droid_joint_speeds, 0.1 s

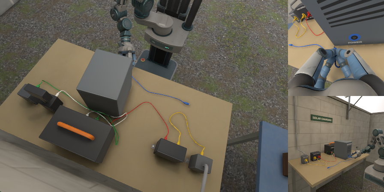R joints 81 -62 24 147 -48 -26 100, 497 -62 69, 72 46 -52, -22 -56 -80, 2, tips 0 -9 159, 10 0 160, 0 13 155, -15 0 155. Torso joints 538. Base. Camera 1020 207 922, -42 -10 -90, -41 91 9

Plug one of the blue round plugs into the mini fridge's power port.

[0.39, -0.41, 0.05, 0.01, 0.28, -0.55, 0.55, 1.00, 0.000, 0.000, 0.000, 0.000, 0.000, 0.000, 0.000, 0.000, 0.000, 0.000, 0.000, 0.000, -0.001, 0.000, 0.000, 0.00]
